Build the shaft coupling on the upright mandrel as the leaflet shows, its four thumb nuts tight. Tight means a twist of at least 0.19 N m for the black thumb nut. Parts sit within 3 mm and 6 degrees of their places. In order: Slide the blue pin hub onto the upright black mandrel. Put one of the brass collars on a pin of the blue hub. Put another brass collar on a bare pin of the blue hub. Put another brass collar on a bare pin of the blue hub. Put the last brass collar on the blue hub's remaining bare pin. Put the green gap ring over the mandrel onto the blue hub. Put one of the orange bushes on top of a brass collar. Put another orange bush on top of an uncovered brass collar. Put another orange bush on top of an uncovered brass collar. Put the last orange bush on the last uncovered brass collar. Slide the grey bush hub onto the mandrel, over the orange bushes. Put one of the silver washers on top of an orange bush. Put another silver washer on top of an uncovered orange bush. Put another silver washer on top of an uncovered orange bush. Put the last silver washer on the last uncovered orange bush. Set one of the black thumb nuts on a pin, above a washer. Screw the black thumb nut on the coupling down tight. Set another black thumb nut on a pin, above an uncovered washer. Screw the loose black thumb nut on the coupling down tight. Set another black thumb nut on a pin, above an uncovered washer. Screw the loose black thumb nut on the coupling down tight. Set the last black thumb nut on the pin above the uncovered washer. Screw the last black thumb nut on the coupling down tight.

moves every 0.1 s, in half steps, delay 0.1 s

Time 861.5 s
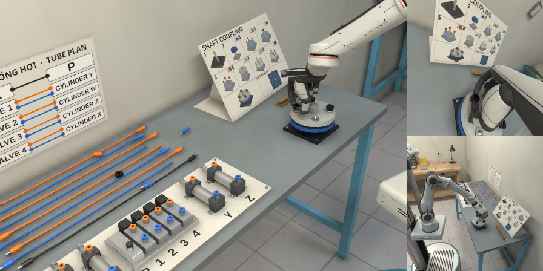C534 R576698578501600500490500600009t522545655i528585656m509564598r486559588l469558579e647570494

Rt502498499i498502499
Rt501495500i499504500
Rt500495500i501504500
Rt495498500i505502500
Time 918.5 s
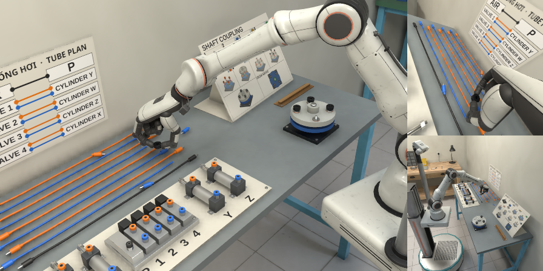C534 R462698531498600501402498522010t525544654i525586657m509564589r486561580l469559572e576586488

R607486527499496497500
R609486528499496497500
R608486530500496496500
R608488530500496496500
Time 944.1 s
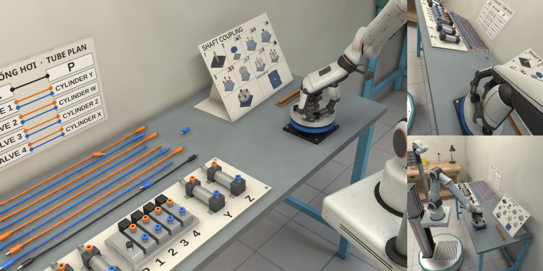C534 R588698563500600500400500508001t511549655i538581656m509563599r486559589l470558580e626569486

Rt509504498i494496497
Rt510504498i493496497
Rt511505497i493495497
Rt510506497i494494497
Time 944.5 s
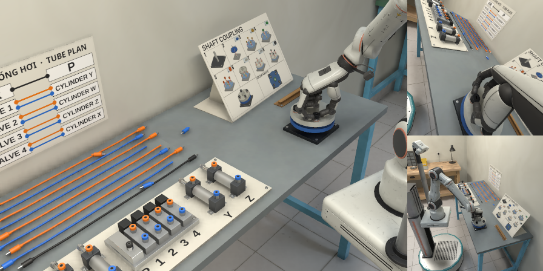C534 R588698563500600500400500508007t517545655i532584657m509563599r486559589l470558580e625569486

Rt509507497i496494497
hold
Rt503498499i499501499
Rt501495499i499504499
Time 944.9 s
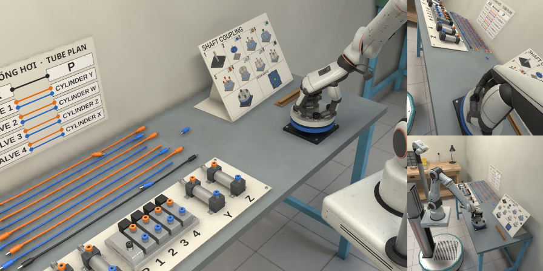C534 R588698563500600500400500508009t525544655i526585657m509563599r486559589l470558580e625569486

Rt500495499i500504499
Rt494497500i504502500
Rt488501500i511499500
R501500498t484505500i514495500
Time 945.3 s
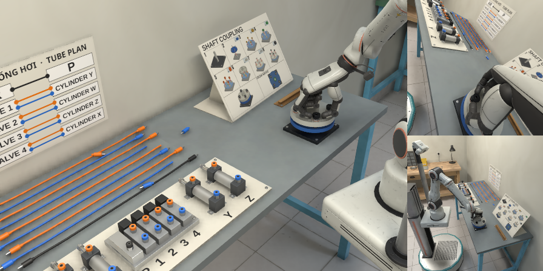C534 R588698563500600500400500508016t525539654i526589656m509563599r486559589l470558580e625569486

Rt487507500i511494500
Rt495508500i504493500
Rt502509499i498492498
Rt506509498i495491497
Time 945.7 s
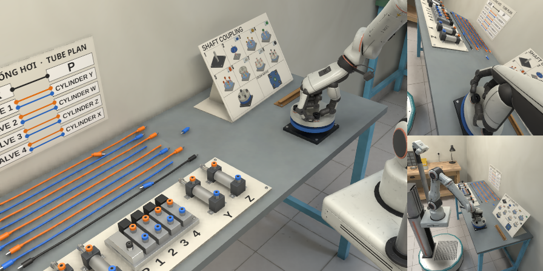C534 R588699563500600500400500508004t509547654i540582656m509563599r486559589l470558580e626569486

Rt507506499
Rt507505499i496495498
Rt507504498i495496497
Rt508504498i494496497
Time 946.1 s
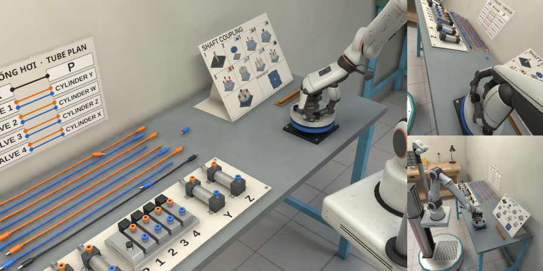C534 R588698563500600500400500508002t512549655i538580656m509563599r486559589l470558580e626569486

Rt509504497i493496496
Rt511504497i493496497
Rt511505497i494495497
Rt510506497i495494497
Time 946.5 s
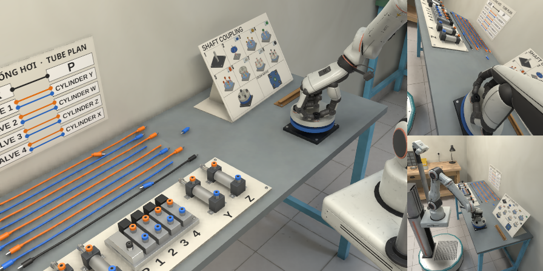C534 R588699563500600500400500508008t519545655i531585656m509563599r486559589l470558580e625569486

Rt508507497
Rt504499500i498500500
Rt502497500i499503500
Rt501495500i499505500
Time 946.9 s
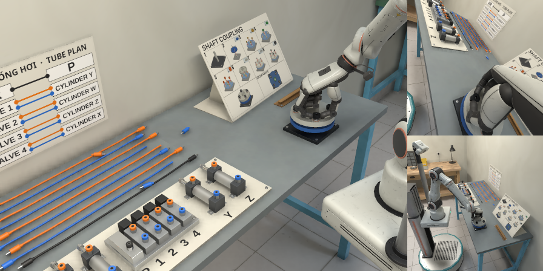C534 R588699563500600500400500508010t526544655i526586656m509563599r486559589l470558580e625569486

Rt497497499i502503499
Rt490499499i508500499
Rt485504500i514496500
Rt485506500i514494500
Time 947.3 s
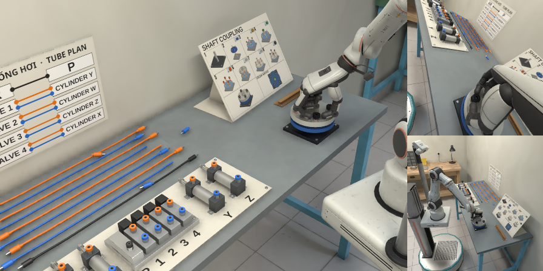C534 R588699563500600500400500508015t520540654i531589656m509563599r486559589l470558580e626569486

Rt492507500i508494500
Rt499508499i500493498
Rt505509499i495491498
Rt506509498i494492497
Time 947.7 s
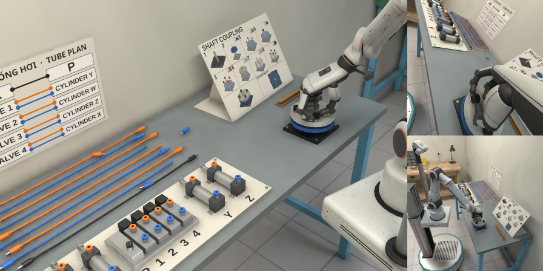C534 R588699563500600500400500508004t509547654i541582656m509563599r486559589l470558580e626569486

Rt507505499
Ri496496497
Rt508504498i495496497
Rt509504498i494496497
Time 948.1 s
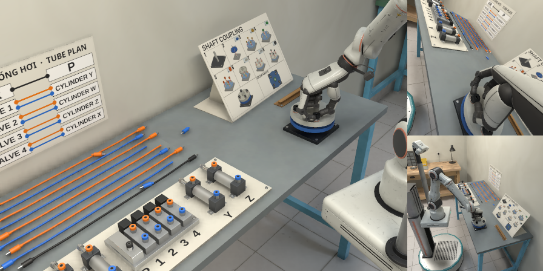C534 R588698563500600500400500508002t512549655i538581656m509563599r486559589l470558580e626569486

Rt510504497i493496497
Rt511505497i493495497
Rt511506497i494495497
Rt509507497i496494497
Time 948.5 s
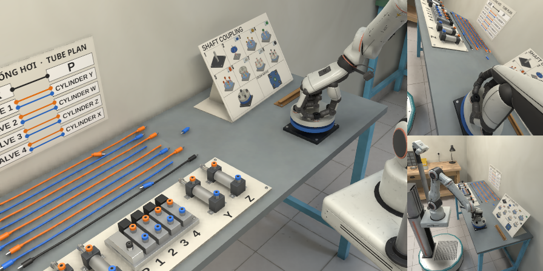C534 R588698563500600500400500508008t519545655i531585656m509563599r486559589l470558580e625569486

hold
Rt502498500i498502500
Rt501495500i499504500
Rt499495500i500504500
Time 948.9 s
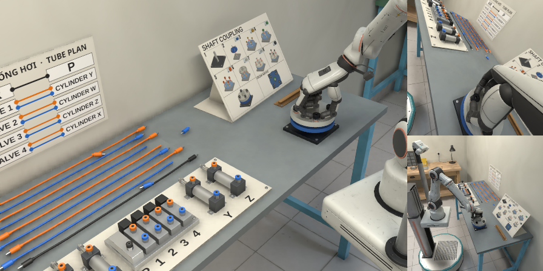C534 R588699563500600500400500508011t526543655i525587656m509563599r486559589l470558580e625569486

Rt493498499i506502499
Rt487502500i512498500
Rt485506500i515495500
Rt489507500i510493500
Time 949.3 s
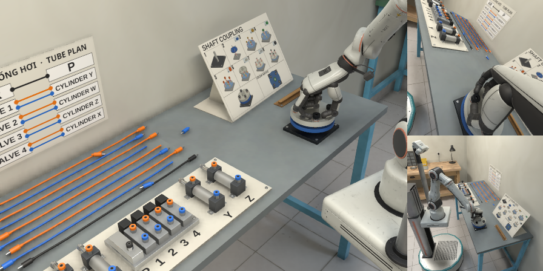C534 R588699563500600500400500508015t519540654i531589656m509563599r486559589l470558580e626569486

Rt496507500i503493499
Rt503508499i497492498
Rt506509498i495491497
Rt507506499i496494498
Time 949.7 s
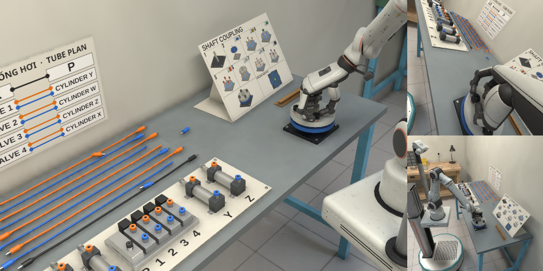C534 R588699563500600500400500508001t510549654i539580655m509563599r486559589l470558580e626569486

Ri496495497
Rt508504498i495496497
Rt509504497i494496497
Rt510504497i493497497
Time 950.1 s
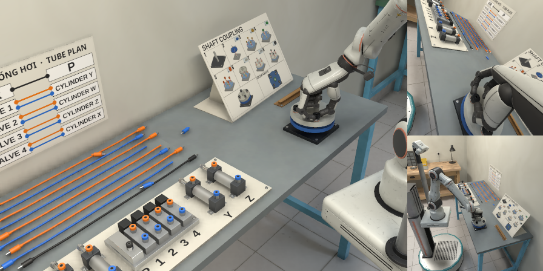C534 R588698563500600500400500508004t514547655i536582656m509563599r486559589l470558580e626569486

Rt511504497i493496497
Rt510505497i493495497
Rt510506497i495494497
hold
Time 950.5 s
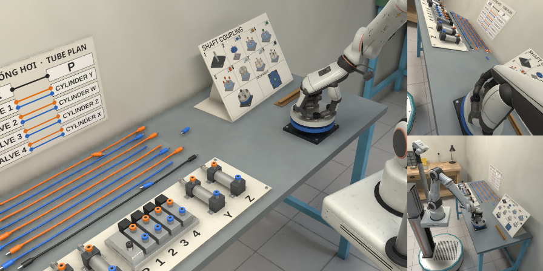C534 R588699563500600500400500508009t522544655i528585656m509563599r486559589l470558580e625569486

Rt503499500i498501500
Rt501496500i499504500
Rt500495500i499504500
Rt496497499i504503499
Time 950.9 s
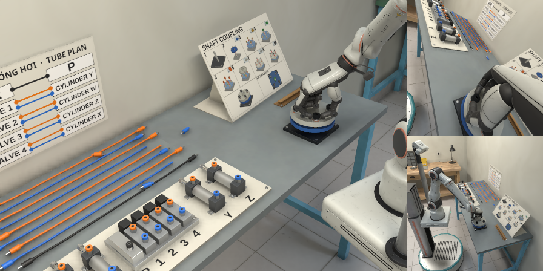C534 R588699563500600500400500508013t526542655i525588656m509563599r486559589l470558580e625569486

Rt489500500i510499500
Rt484505500i514496500
Rt486507500i512494500
Rt493507499i506493499
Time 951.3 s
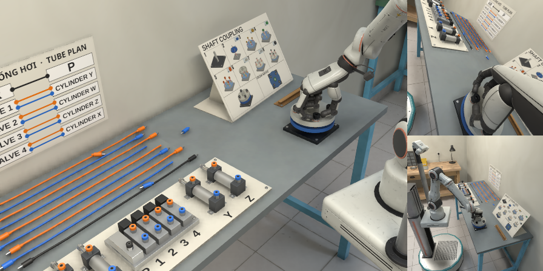C534 R588699563500600500400500508010t510544654i539586656m509563599r486559589l470558580e626569486

Rt501508499i499492498
Rt506509498i495491497
Rt507507499i495493498
Rt507505499i496495498
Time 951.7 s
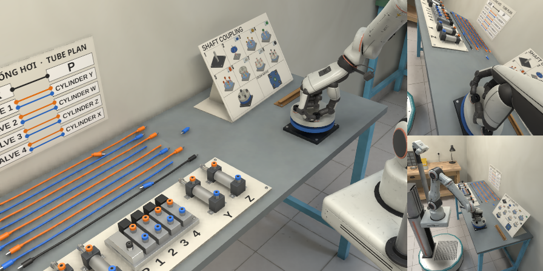C534 R588699563500600500400500508001t510549654i539580655m509563599r486559589l470558580e626569486

Rt507504499i495496498
Rt508504498
Rt509504497i494496497
Rt510504497i493496497
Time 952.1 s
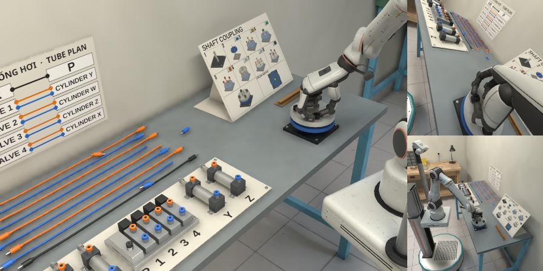C534 R588698563500600500400500508004t514547655i536582656m509563599r486559589l470558580e626569486

Rt511505497i493496497
Rt510506497i494495497
R503500499t509507497
Rt504500500i498500500
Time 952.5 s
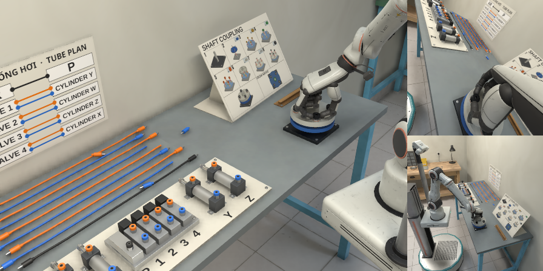C534 R588699563500600500400500508009t523544654i527585656m509563599r486559589l470558580e625569486

Rt502497500i499503500
Rt501495500i499504500
Rt498496499i501503499
Rt492498500i508501500
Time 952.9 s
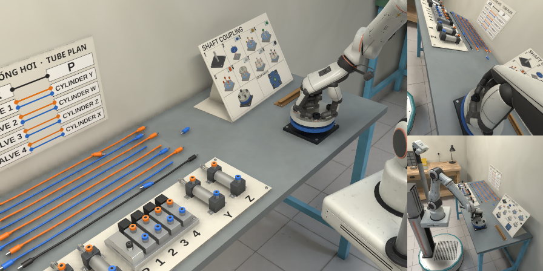C534 R588699563500600500400500508015t526540654i525589656m509563599r486559589l470558580e626569486

Rt486503500i513497500
Rt484506500i514494500
Rt490507500i508493499
Rt498508499i502493498
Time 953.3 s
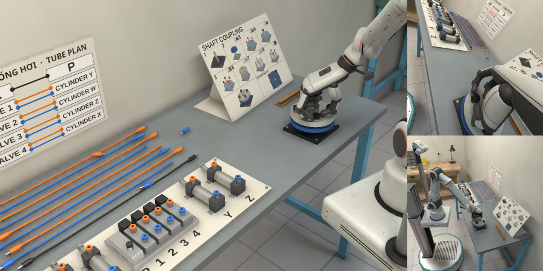C534 R588699563500600500400500508009t510544654i540585656m509563599r486559589l470558580e626569486

Rt504509499i496492498
Rt507509498i495492497
Rt507505499
Ri496495498
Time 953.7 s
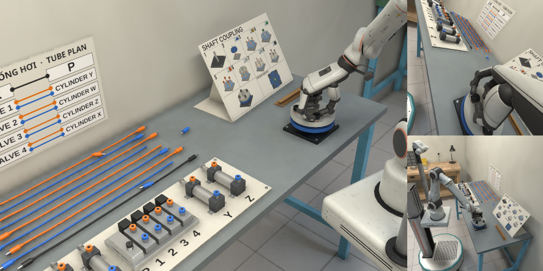C534 R588699563500600500400500508001t511549654i539580655m509563599r486559589l470558580e626569486

Rt508504498i495496497
Rt508504498i493496497
Rt510504497i493496497
Rt510505497i493495497
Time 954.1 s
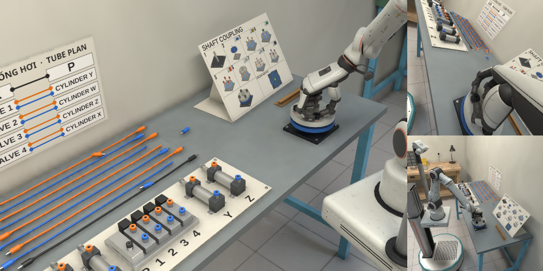C534 R588699563500600500400500508005t515547655i535583656m509563599r486559589l470558580e626569486

Rt510505497i494494497
Rt509506497i495494497
Rt507507497
Rt503498500i498501500
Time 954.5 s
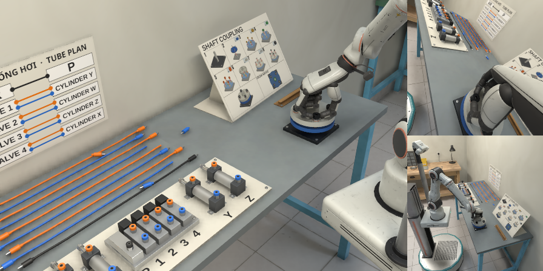C534 R588699563500600500400500508009t525544654i525585656m509563599r486559589l470558580e625569486

Rt501495500i499504500
R501500496t500495500
Rt494497499i505502499
Rt488501500i511499500
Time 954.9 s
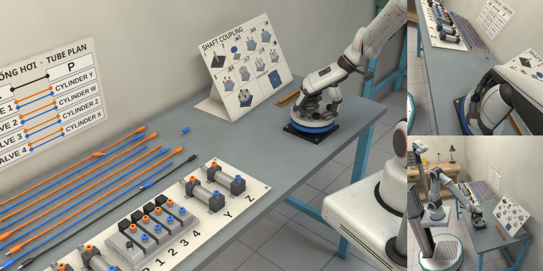C534 R588699563500600500400500508015t526540654i525589656m509563599r486559589l470558580e625569486

Rt484505500i515496500
Rt488507500i512494500
Rt495507500i505493499
Rt502509499i498492498
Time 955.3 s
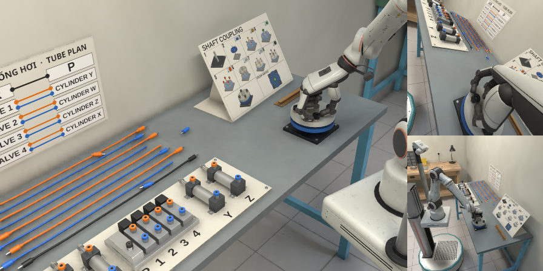C534 R588699563500600500400500508006t509546654i541583656m509563599r486559589l470558580e626569486

Rt506509498i494491497
Rt507506499
hold
Rt507504498i495496497
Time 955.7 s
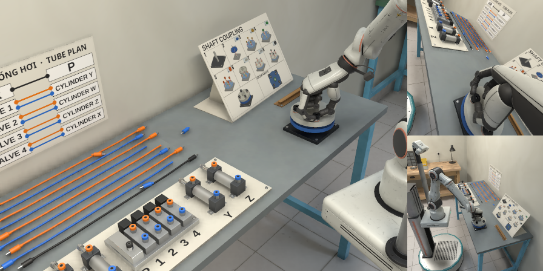C534 R588699563500600500400500508002t512549655i539580656m509563599r486559589l470558580e626569486

Rt508504497i494496497
Rt509504497i493497497
Rt510505497i493496497
Rt510506497i493495497
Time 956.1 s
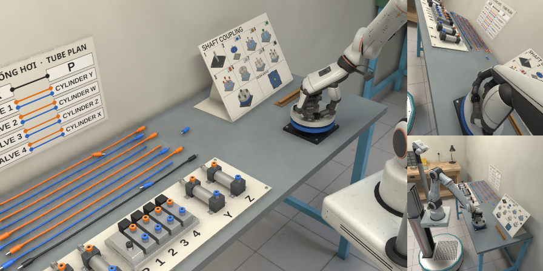C534 R588699563500600500400500508006t516546655i533584656m509563599r486559589l470558580e625569486

Rt510506497i495494497
hold
Rt503499500i498500500
Rt502496500i499503500
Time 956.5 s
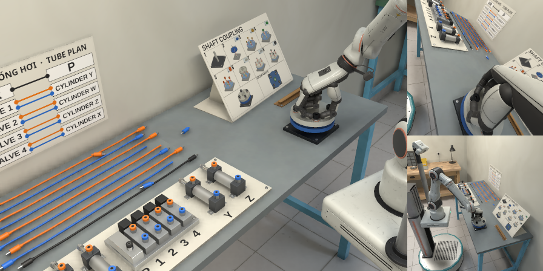C534 R588699563500600500400500508009t525544655i526586656m509563599r486559589l470558580e625569486

Rt501495500i499505500
Rt497497499i502503499
Rt490500499i508500499
Rt485504500i514496500
